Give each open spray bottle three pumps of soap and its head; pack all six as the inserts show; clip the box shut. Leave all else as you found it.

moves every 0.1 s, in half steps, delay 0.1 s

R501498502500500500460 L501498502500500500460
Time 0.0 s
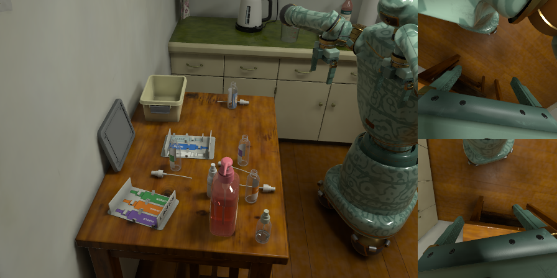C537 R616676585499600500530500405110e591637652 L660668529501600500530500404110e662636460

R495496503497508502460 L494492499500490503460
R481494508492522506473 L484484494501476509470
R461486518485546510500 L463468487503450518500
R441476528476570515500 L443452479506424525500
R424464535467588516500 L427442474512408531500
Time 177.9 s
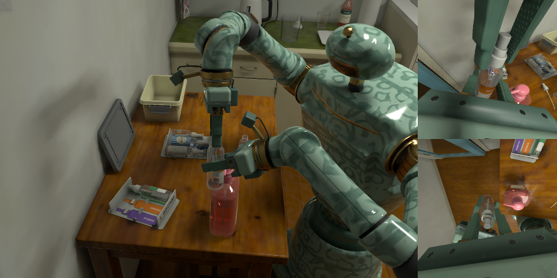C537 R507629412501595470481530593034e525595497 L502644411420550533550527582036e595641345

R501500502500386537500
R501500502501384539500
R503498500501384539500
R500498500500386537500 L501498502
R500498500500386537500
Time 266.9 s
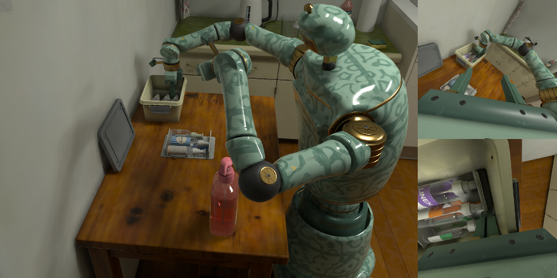C537 R464710602499600500505500600002e534638610 L503627504476543587591479535065e530643397

R500506500500500500510
R502504499
R502492499
R500472497
R500444497
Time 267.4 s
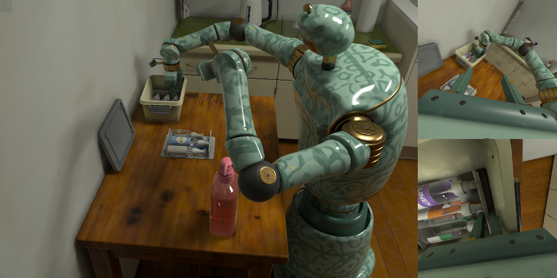C537 R464710602500600500505500600012e534638610 L503627504476543587591479535065e530643397

R502424496
R504412492500496500500
R509416481500488500500
R523432456500472500500e515458504
R537452432500456500500
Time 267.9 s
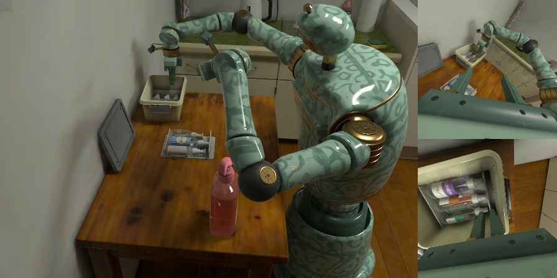C537 R465690599499600500499500600012e538628611 L503627504476543587591479535065e530643397

R548470409499446498500
R553486396499440498500
R557498390499440498500
R558504389500442500500
R558508389500444500500
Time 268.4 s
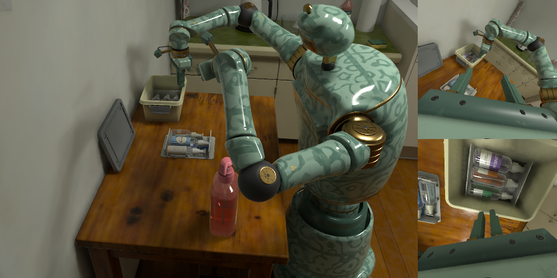C537 R478685574499600500451500587012e540623612 L503627504476543587591479535065e530643397

R558514389499446498500
R558522389499446498500
R557526390499444498500e465494461
R557532390499444498500e459494453
R556538393499444498500e456498445
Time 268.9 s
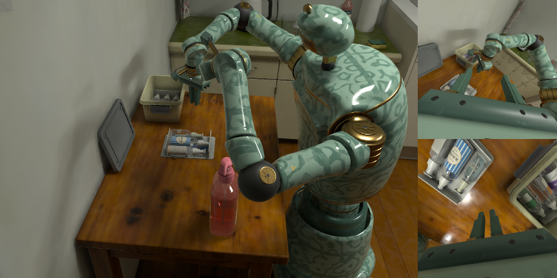C537 R492690549499600501418499558012e535622606 L503627504476543587591479535065e530643397

R554546400499444498500
R548546409497446500500
R537538432497456500500
R525528455497470500500
R513514476497484500500
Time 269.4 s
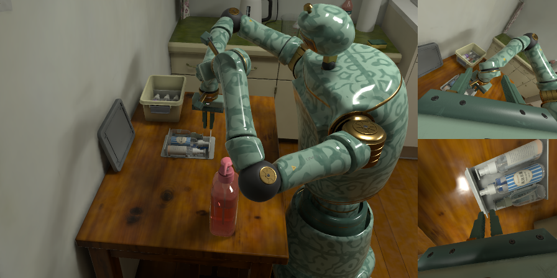C537 R504700526499600501401499514012e524623592 L503627504476543587591479535065e531643397

hold
hold
R502500499
hold
hold
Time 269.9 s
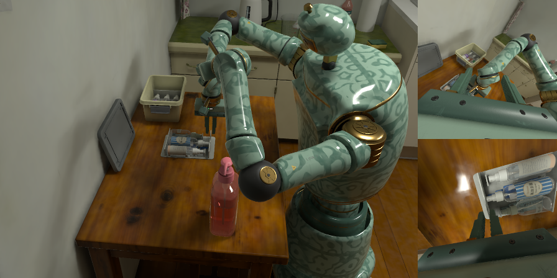C537 R505702523500600500400500507012e522624590 L503627504476543587591479535065e531643397

hold
R501508502
R501518502500498500500
R501532502
R500540500500498500500
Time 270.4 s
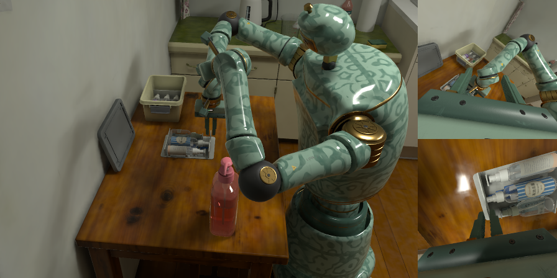C537 R505704523500600500400500507012e522625590 L503627504476543587591479535065e531643397

R500540500
R501532502
R503520500
R502510499500500500500
hold
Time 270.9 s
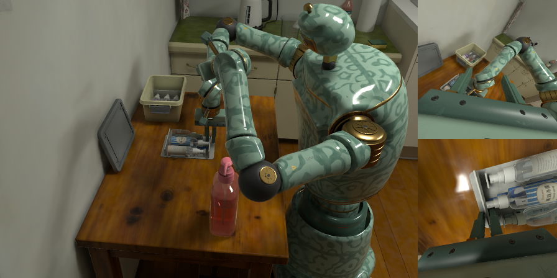C537 R505713523500600500400500506012e520630589 L503627504476543587591479535065e531643397

hold
hold
R501498502500500500488
hold
hold
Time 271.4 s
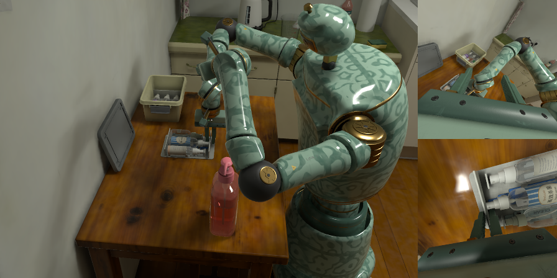C537 R505713523500600500400500506002e520631589 L503627504476543587591479535065e531643397

R502500499
hold
hold
R501494502
R501486502
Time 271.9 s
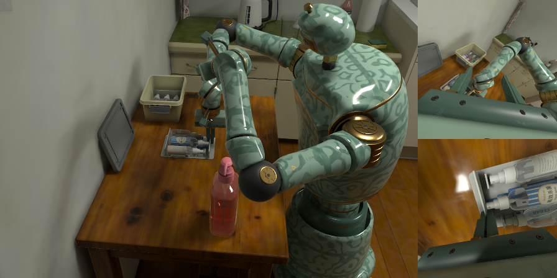C537 R505713523500600500400500506002e520631588 L503627504476543587591479535065e531643397

R500470500500502500500
R499448498500504500500
R498422501501512502500
R493398505500522503500
R485384510500534503500
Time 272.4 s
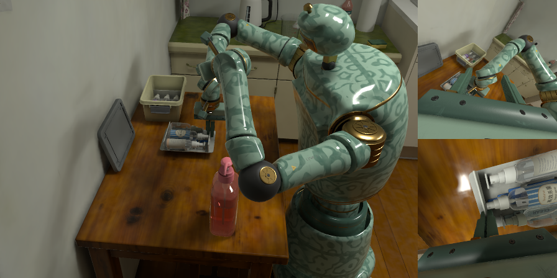C537 R505703523501600500401501510002e522625590 L503627504476543587591479535065e531643397

R478378521500546500500
R461390535500556500500
R442410554500566500500
R426442568501574502500e522480516
R414478579501576502500e513496515
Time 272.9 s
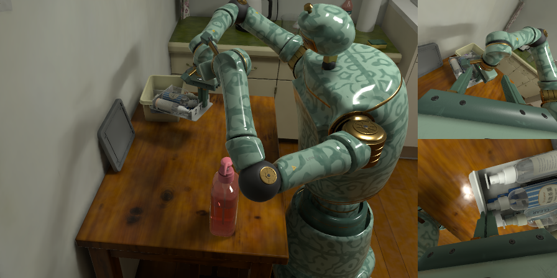C537 R497675531501600499415501552002e530614595 L503627504476543587591479535065e531643397

R409510585503574500500
R407532586503574500500
R409542585504574502500
R412546583503574505500
R425538571503566505500
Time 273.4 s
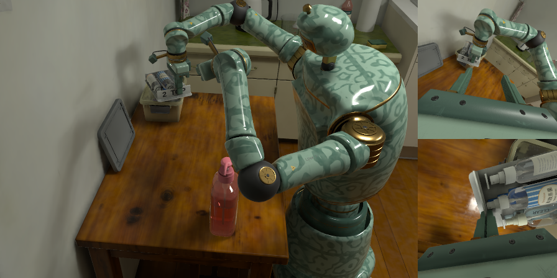C537 R474677551502600499467502594002e529618597 L503627504476543587591479535065e530643397

R447526553504550502500
R469514532504532502500
hold
hold
hold
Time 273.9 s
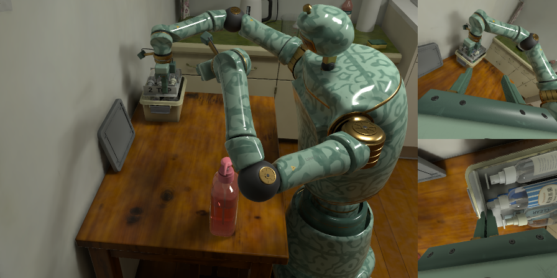C537 R461683563500600500505500600002e526623595 L503627504476543587591479535065e530643397

R500498500
hold
hold
hold
hold
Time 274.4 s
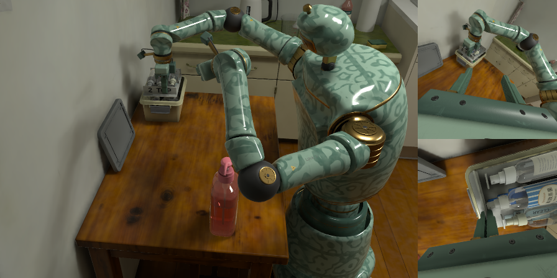C537 R461683563500600500505500600002e526623595 L503627504476543587591479535065e530643397

hold
hold
hold
hold
hold
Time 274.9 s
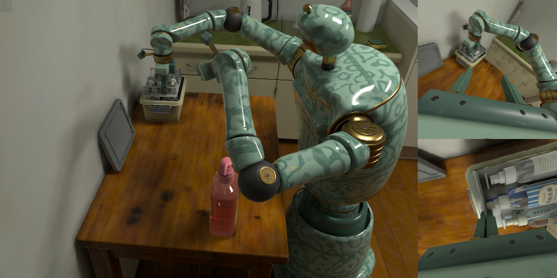C537 R461683563500600500505500600002e526623595 L503627504476543587591479535065e530643397

hold
hold
R503504500
R503512500
R503528500
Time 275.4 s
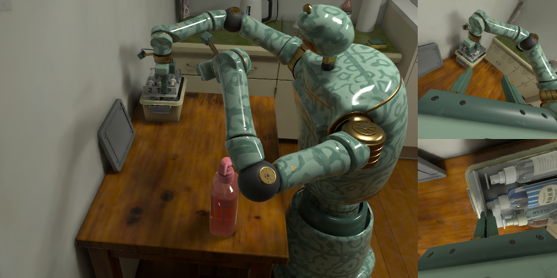C537 R461684563500600500505500600002e526623595 L503627504476543587591479535065e530643397

R504542502502502499500
R504556502
R501560502
R501554502501500502500
R503542500
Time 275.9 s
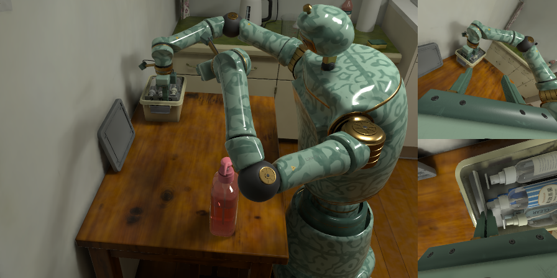C537 R461697563501600500505500600002e524630596 L503627504476543587591479535065e530643397

R503524500
R502510499
R500510500
hold
hold
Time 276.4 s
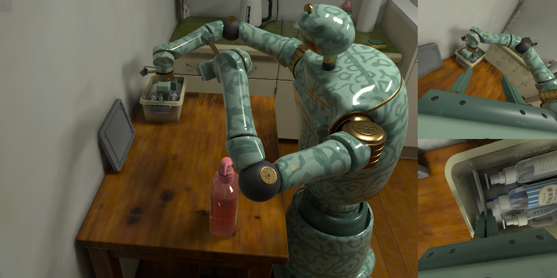C537 R462701563500600500505500600002e524632596 L503627504476543587591479535065e530643397

R501510502
hold
R501510502500500500511
hold
R501504502
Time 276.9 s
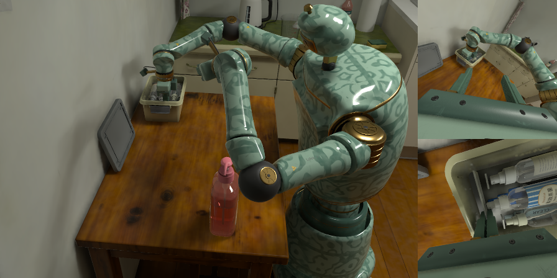C537 R462701563500600500505500600011e524632596 L503627504476543587591479535065e530643397

R501484502
R503468500
R501452502
R501438502
R501442502
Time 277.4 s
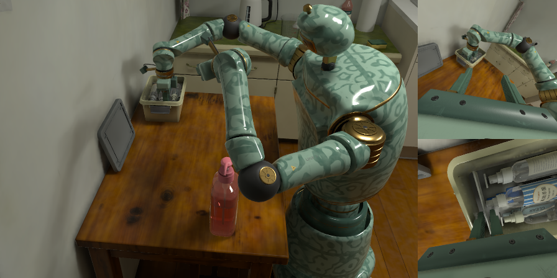C537 R462697564500600500505500600013e525630597 L503627504476543587591479535065e530643397

R501456502
R501478502
hold
R502498499
hold
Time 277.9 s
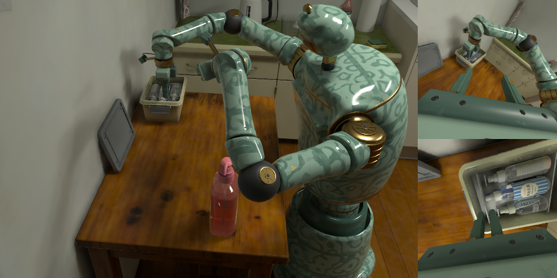C537 R462688564500600500506500600013e526625597 L503627504476543587591479535065e530643397

hold
R501490502e502490496 L504488499e504490499
R503472500e507480495 L506474501e510474500
R504454499e508470494 L508456501500500503500e515458504
R506444501e509464491 L507446500e516450506
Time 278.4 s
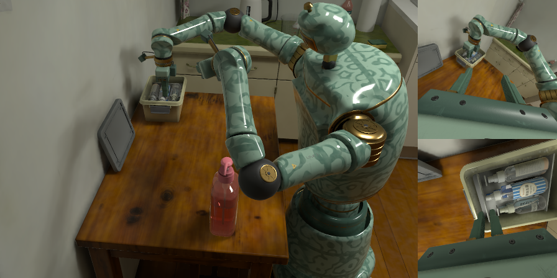C537 R462684564500600500505500600013e527621596 L504623504476543587591479535065e532638398

R501444502501500502500e509460489 L503444500e516448506
R500454500e508462487 L500454500e515454504
R500462500e506468488 L500462500e515462504
R503462500e506466488 L502460499e517460503
R502456499e506462484 L500454500e517454503
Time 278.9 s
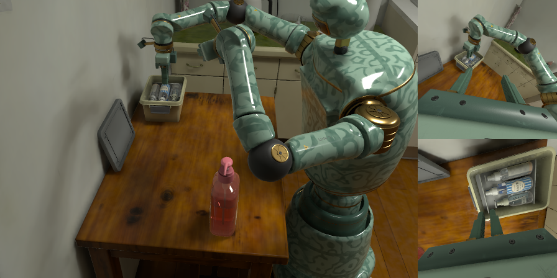C537 R462671564499600501506499600013e529612593 L504611504476543587591480535065e536626399

R500456500e504462482 L500456500e517454503
R500466500500500500500e504468482 L497466500e516460501
R497478500e503476483 L497478500500500497500e514468500
R498494501499500498500 L497492500
hold
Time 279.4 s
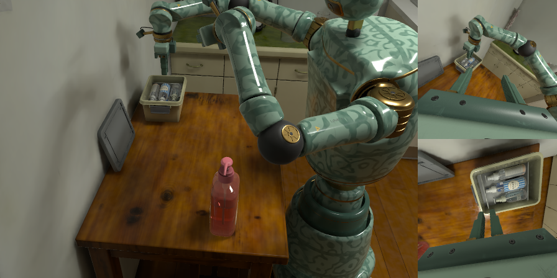C537 R462663564500600501506499600013e530605589 L504602504476543587591479535065e539617400

hold
hold
hold
B500501498
B502505489
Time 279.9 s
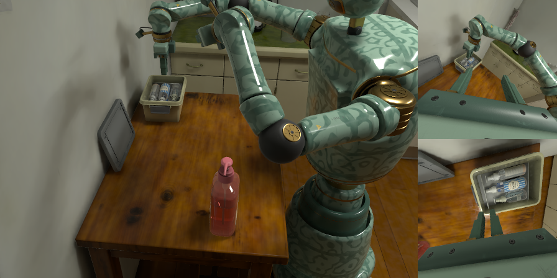C537 R462663564500600500505500600013e530605588 L503602504476543587591479535065e540617399

B506513474
B510522457
R500498497 B514529443
B516534435
B517535432
